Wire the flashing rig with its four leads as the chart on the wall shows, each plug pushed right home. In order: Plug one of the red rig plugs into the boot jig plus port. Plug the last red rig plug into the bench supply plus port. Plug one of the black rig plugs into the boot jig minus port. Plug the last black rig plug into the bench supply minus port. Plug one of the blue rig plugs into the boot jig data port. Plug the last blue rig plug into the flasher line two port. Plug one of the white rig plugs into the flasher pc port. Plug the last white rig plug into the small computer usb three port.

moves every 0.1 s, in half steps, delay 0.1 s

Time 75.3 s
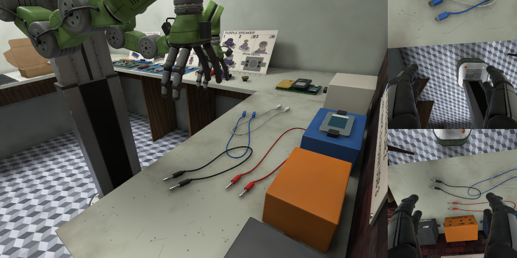C529 R499540372500600500569500572126t518426647i518574647m482574647r482426647e431497404 L518567469500600500431500428126t518574647i518426647m482426647r482574647e452531499

R496498500 L497498499
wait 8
R494500501 L497498502500502500500t500499500i500501500m500501500r500499500
R480506498t500506500i500494500m500494500r500506500 L496500500500512500500t500494500i500506500m500506500r500494500
R460514496t500512500i500489500m500489500r500511500 L494500499500524500500t500488500i500512500m500512500r500488500
R428526493t500511500i500489500m500489500r500511500 L492502495500546500500t500489500i500512500m500512500r500488500
R400538491t500509499i500489499m500489499r500511499 L490502492499564498500t500491500i500511500m500511500r500489500
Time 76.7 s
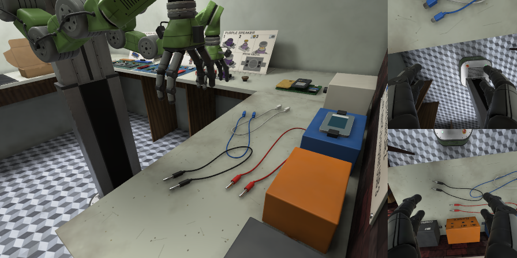C529 R495542372500600500569500572119t518432647i518568647m482568647r482432647e428499405 L518567469500600500424500435119t518568647i518432647m482432647r482568647e452531499

R384546487t500506500i500489500m500489500r500511500 L489504493499574498500t500494500i500511500m500511500r500489500
R378548486t500505500i500489500m500489500r500511500 L489504493500578500500t500495500i500511500m500511500r500489500
R377550487t500505500i500488500m500488500r500512500 L490506492500580500500t500495500i500511500m500511500r500489500
R378550488t500507500i500489500m500489500r500511500 L490506492500580500500t500493500i500511498m500511498r500489498
R378552488t500508500i500489500m500489500r500511500 L490506492500582500500t500492500i500511493m500511493r500489493
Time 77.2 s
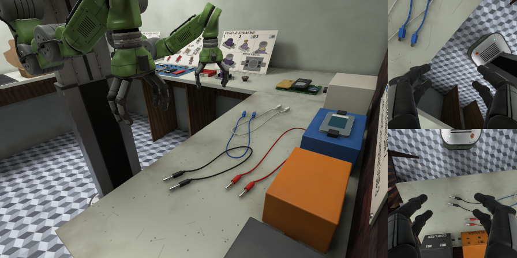C529 R463555368501600500569499572087t518445647i518549647m482549647r482451647e404514410 L516569467500600500400500503088t518555647i518451647m482451647r482549647e451534498

R379550487t500509500i500488500m500488500r500512500 L491506494500580500500t500491500i500512488m500512488r500488488
R379550487t500509500i500488500m500488500r500512500 L491506494500580500500t500491498i500512486m500512486r500488486
R378552488t500509500i500488500m500488500r500512500 L491504494500580500500t500491494i500511490m500511490r500489490
R382550488t500509500i500488500m500488500r500512500 L490504492500580500500t500491491i500511495m500511495r500489495
R390546490t500510500i500488500m500488500r500512500 L490506492500580500500t500491487i500510498m500510498r500490498
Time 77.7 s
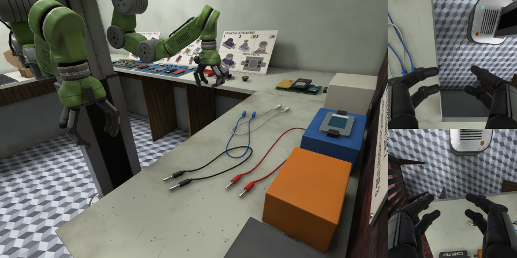C529 R432568364501600500569499572057t518459647i518532647m482532647r482468647e383528418 L514571464500600500429500570054t518540643i518470631m482470631r482530631e450536498

R416534493t500512500i500489500m500489500r500511500 L491506494500582500500t500489489
R445522494t500512500i500494500m500494500r500506500 L491506494500580500500t500491493i500505500m500505500r500495500
R473512498t500512500i500496500m500496500r500504500 L491506494500580500500t500492497i500505500m500505500r500495500
Rt500503499i500494498m500494498r500506498 L491506494500580500500t500493499
R498500501t500512496i500480493m500480493r500520493e504528495 L491506494500582500500t500494500
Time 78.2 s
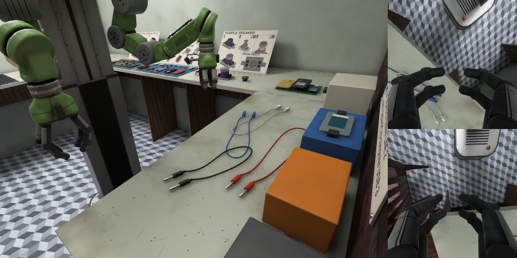C529 R416574363501600500569499572030t518474647i518520647m482520647r482480647e374533424 L512572462500600500488500599032t518527631i518480631m482480631r482520631e449538498

Rt500504500i500499500m500499500r500501500 L491506494498580501500t500495500
Rt500507499i500493498m500493498r500507498 L491506494498578501500t500496500
Rt500499502i500510503m500510503r500490503e504528495 L492504495500572500500t500499499i500503499m500503499r500497499
Ri500507502m500507502r500493502 L493502497500554500500t500497498i500507497m500507497r500493497
L494502499500536500500t500498500i500499500m500499500r500501500
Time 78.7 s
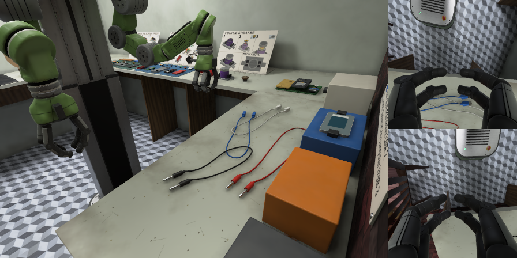C529 R416574363500600500569500572015t518482646i518513645m482513645r482487645e374533424 L510574460500600500561500580021t518520630i518483630m482483630r482517630e449539498

L497502499500518500500
Lt500500501i500496502m500496502r500504502
L498498501
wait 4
R498498501
R497498502 L497498502
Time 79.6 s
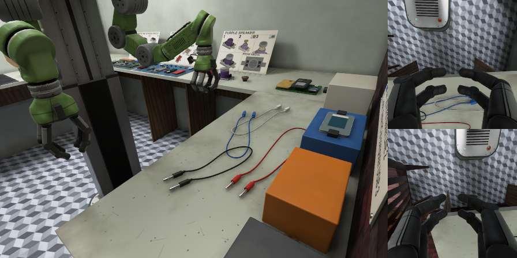C529 R416574363500600500569500572021t518481647i518519647m482519647r482481647e374533424 L509574460500600500569500572020t518518630i518482631m482482631r482518631e448539498

hold
hold
hold
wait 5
B501500500
B507500502
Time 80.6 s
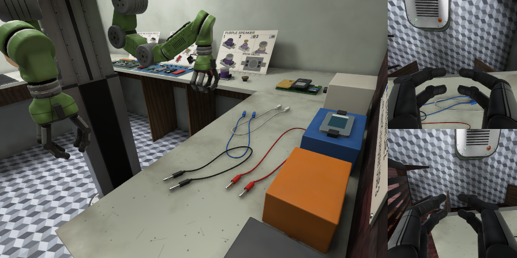C529 R416574363500600500569500572021t518481647i518519647m482519647r482481647e374533424 L509574460500600500569500572020t518518630i518482631m482482631r482518631e448539498

B517501504
B528502506
B537502507
B545502509
B550503510
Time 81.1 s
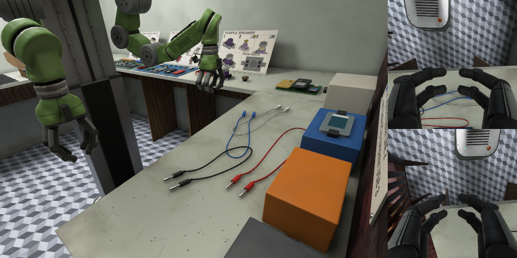C529 R425574357500600500568500573021t518481647i518519647m482519647r482481647e383533417 L517574456500600500568500573020t518518630i518482631m482482631r482518631e456539492

B554503511
B556503511
B555503512
B553504511
B549503510
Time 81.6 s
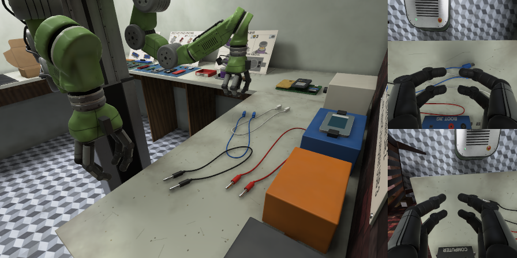C529 R453574339500600500565500576021t518481647i518519647m482519647r482481647e408533398 L541574442500600500565500576020t518518630i518482631m482482631r482518631e478539476

B544502509
B537502508
B527502506
B517501503
hold
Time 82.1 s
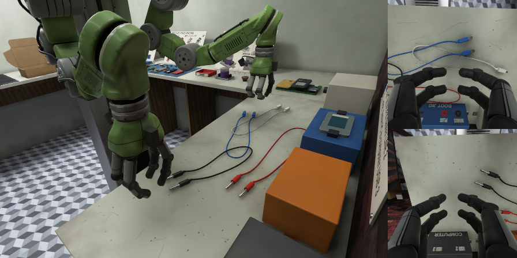C529 R474575327500600500563500578021t518481647i518519647m482519647r482481647e427533385 L559575433499600500563500578020t518518630i518482631m482482631r482518631e494539466

hold
hold
hold
L504502498
hold
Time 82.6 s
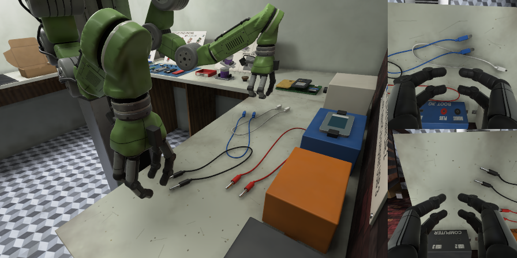C529 R474574327500600500563500578021t518481647i518519647m482519647r482481647e428533384 L559574433500600500562500578020t518518630i518482631m482482631r482518631e495539465

hold
hold
hold
E498501
E484509
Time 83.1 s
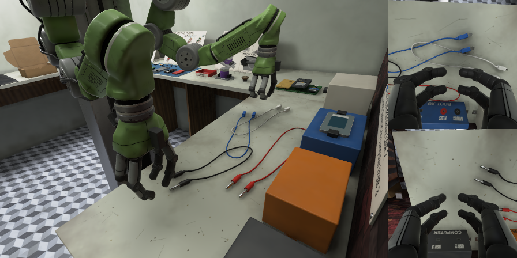C529 R475574327500600500563500578021t518481647i518519647m482519647r482481647e428533384 L560574432500600500562500578020t518518630i518482631m482482631r482518631e496539464

E463522
E448531
E453528
hold
hold
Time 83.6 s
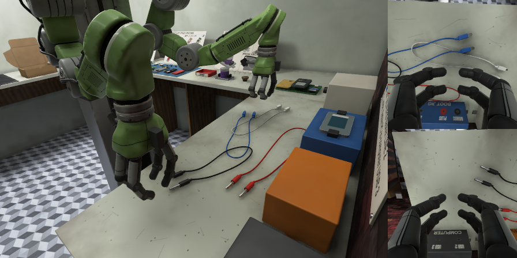C529 R475574327500600500563500578021t518481647i518519647m482519647r482481647e428533384 L560574432499600500562500578020t518518630i518482631m482482631r482518631e496539464

hold
hold
hold
hold
hold
L495502484502510499500
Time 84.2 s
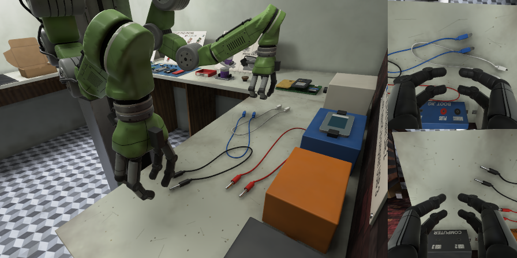C529 R475574327500600500563500578021t518481647i518519647m482519647r482481647e428533384 L560574432500600500562500578020t518518630i518482631m482482631r482518631e496539464

L488508460502524499500
L476514429503542497500e504506479
L467518406503558495500e498502476
L460522391502568493500e497502471
L458522388501574492500e501502466
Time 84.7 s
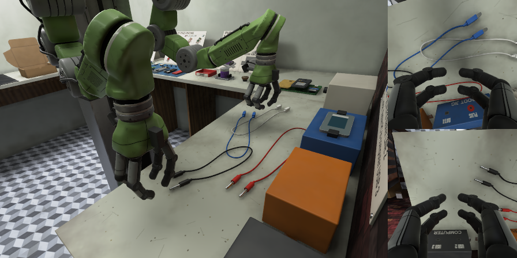C529 R475574327500600500563500578021t518481647i518519647m482519647r482481647e428533384 L555578415503600503586496552020t518518630i518482631m482482631r482518631e496540460

Re500498500 L458522388501580492500e501512460
L460520391498582491500
L462520389497582493500
L463518391497582493500
L461520392495580491500
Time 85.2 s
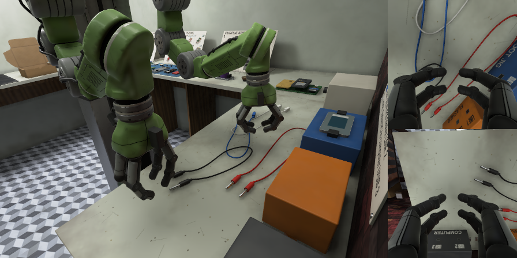C529 R475574327500600500563500578021t518481647i518519647m482519647r482481647e428532384 L546584388510599500599490489020t518518630i518482631m482482631r482518631e497544449

L462522392494572492500
L462524392493558495500
L465524400495544497500
L474520423495528497500
L482514450494514499500
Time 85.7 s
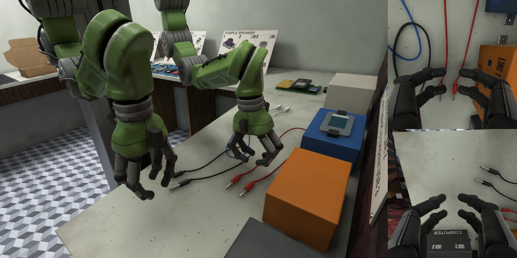C529 R475574327500600500563500578021t518481647i518519647m482519647r482481647e428532384 L535591357512599491573484434020t518518630i518482631m482482631r482518631e498546434

L491506476496506501500
hold
hold
hold
hold
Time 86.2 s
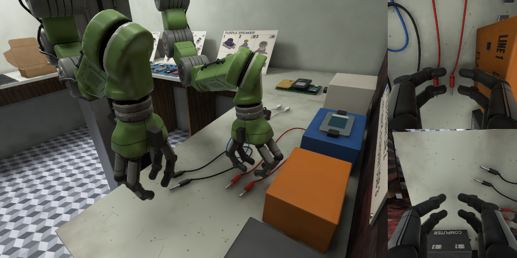C529 R475574327500600500563500578021t518481647i518519647m482519647r482481647e428532384 L534592352512599488570483431020t518518630i518482631m482482631r482518631e498545430

hold
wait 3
L486498511
L472498520
L465500526
L466500525
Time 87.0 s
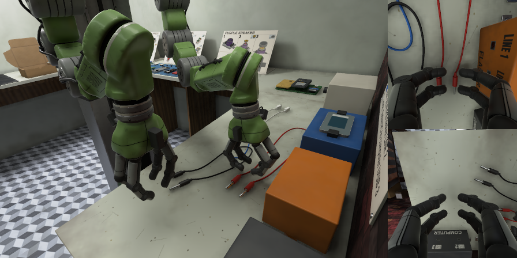C529 R475574327500600500563500578021t518481647i518519647m482519647r482481647e428532384 L531592354512599488570483431020t518518630i518482631m482482631r482518631e497546432

L479498515
hold
hold
hold
L500514503
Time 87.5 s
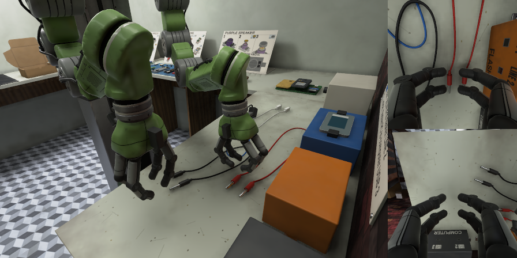C529 R475574327500600500563500578021t518481647i518519647m482519647r482481647e428532384 L527592357512599488570483431020t518518630i518482631m482482631r482518631e494547435

L497528503
L495538504
L495540504
L497532503
L498518501
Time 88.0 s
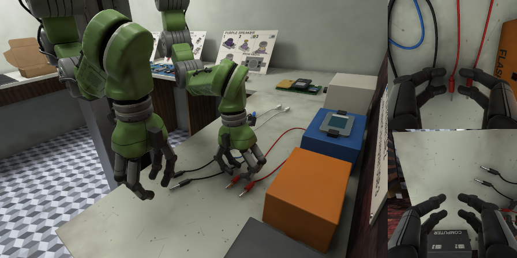C529 R475574327500600500563500578021t518481647i518519647m482519647r482481647e428532384 L526599357512599488570483431020t518518630i518482631m482482631r482518631e494550436

L500506503
L500506503
hold
hold
L500504503t500495500i500503500m500503500r500496500
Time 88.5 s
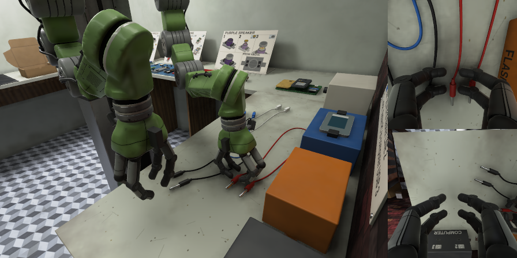C529 R475574327500600500563500578021t518481647i518519647m482519647r482481647e428532384 L526601357512599488570483431020t518518630i518482630m482482630r482518631e494550436

Lt500494500i500505500m500505500r500495500
L495504507501500502500r500495500
L490504513503500503500t500496500i500504500m500505500r500495500
L489504514509500508500i500504501m500505500r500495500
L489504514514500514500t500498500i500504501m500499501r500500499
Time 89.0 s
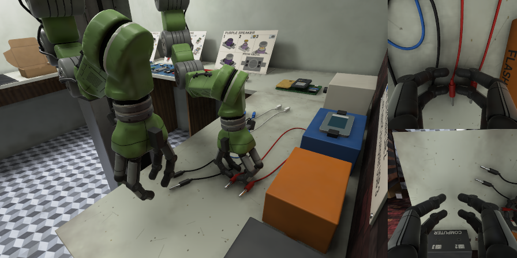C529 R475574327500600500563500578021t518481647i518519647m482519647r482481647e428532384 L525601358510599489571485431009t518512630i518488630m482487630r482513631e494550437

L490504510514500514500t500497500i500504501r500500499
L493504508513500513500t500497500i500505500
Lt500497500i500505500
L499502506t500497501i500505500
Lt500497501i500505500
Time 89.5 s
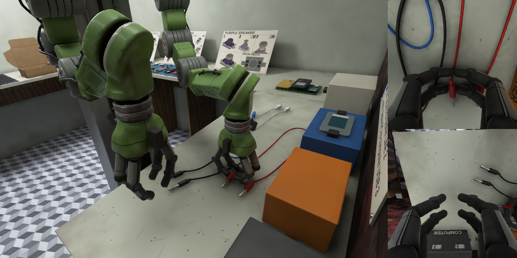C529 R475574327500600500563500578021t518481647i518519647m482519647r482481647e428532384 L523602359500600500571499430000t518508630i518493631m482486631r482513630e496546432

Lt500501500i500506499
Lt500497497i500507495m500507496r500494497
L499502506t500490493i500517487m500517490r500484491
L501494504t500483488i500524479m500525482r500476483
L503480507501496502500t500482487i500526477m500526481r500475482
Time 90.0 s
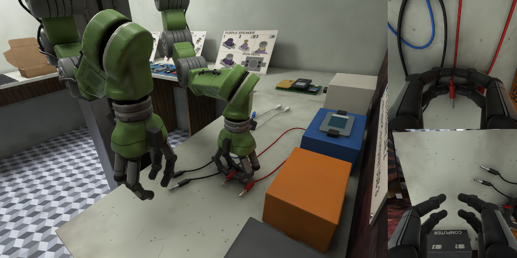C529 R475574327500600500563500578021t518481647i518519647m482519647r482481647e428532384 L523602360500600500571499430000t518509630i518495631m482488630r482512630e496546432

L512464518500486500500
L527454537500470500500t500482486
L550454562500450500500i500527477
L568456581500432500500
L578464594500422500500r500475483
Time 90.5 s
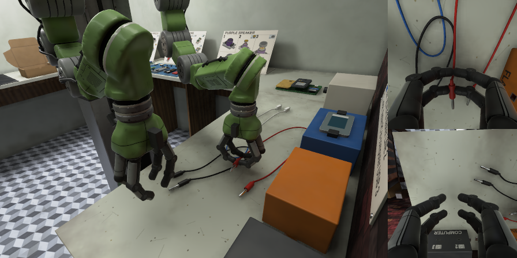C529 R475574327500600500563500578021t518481647i518519647m482519647r482481647e428532384 L529593367500600500585500447000t518508631i518495631m482489629r482511629e498544437

L582474598501418502500i500527476
L585486601501416502500e517494543
L583494603503414500500e516500539
L583498603503414500500
L582500598502416499500
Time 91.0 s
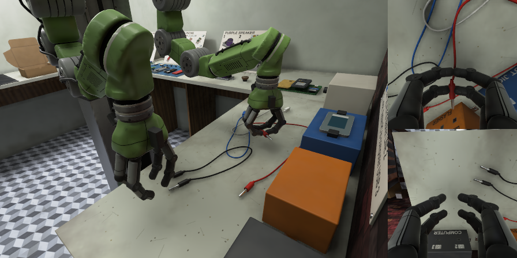C529 R475574327500600500563500578021t518481647i518519647m482519647r482481647e428532384 L551587392499600499598501519000t518508631i518495632m482489629r482511629e501542449

L580504589502422499500
L572508573502434499500
L560516542502454499500
L545520515502474499500
L529518497
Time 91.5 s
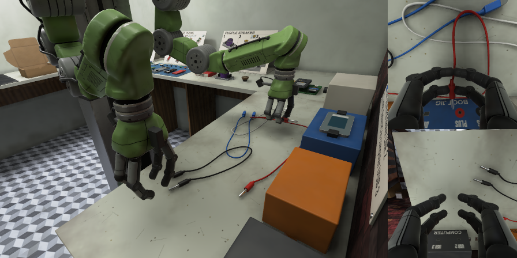C529 R475574327500600500563500578021t518481647i518519647m482519647r482481647e428532384 L570589413499600499568501573000t518508631i518495632m482489629r482511629e507540455

L515512493
L503504495500500497500
hold
hold
hold
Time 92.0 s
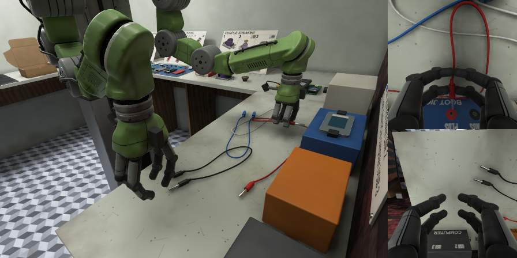C529 R475574327500600500563500578021t518481647i518519647m482519647r482481647e428532384 L575592412500600500564500577000t518508631i518495631m482489629r482511629e510541453

hold
hold
hold
L497500500
hold
hold
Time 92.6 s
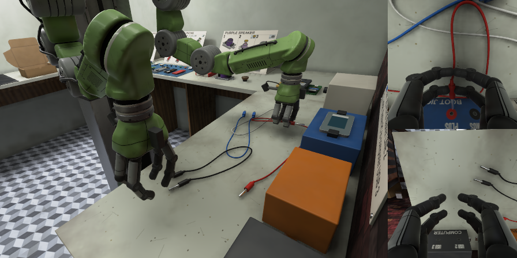C529 R475574327500600500563500578021t518481647i518519647m482519647r482481647e428532384 L575592412500600500564500576000t518508631i518495631m482489629r482511629e510541453

L506496495504502505500
L512494490506504511500
L514494489508506509500
L509496492505504506500
L507496492
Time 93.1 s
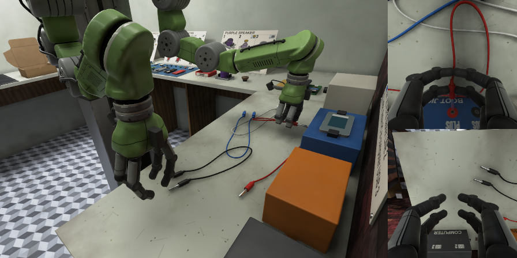C529 R475574327500600500563500578021t518481647i518519647m482519647r482481647e428532384 L577592410495600504566501575000t518508631i518496631m482489629r482511629e515538449

L506496495
L505498496
L506498495
L508498494
L511498491
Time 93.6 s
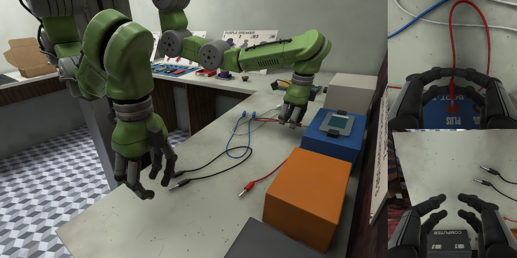C529 R475574327500600500563500578021t518481647i518519647m482519647r482481647e428532384 L579592408494600505567501574000t518508631i518496631m482489629r482511629e518536447

L511498491r500475482
L511498491
L511498491
L511496488
R500500500 L510498490
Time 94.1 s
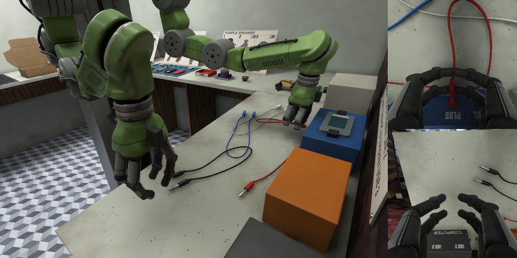C529 R475574327500600500563500578021t518481647i518519647m482519647r482481647e428532384 L582592406494600505567501574000t518508631i518496631m482489629r482511629e521535445

L512496490
L514496489
L514496486t500481485
L514496486
L512496490
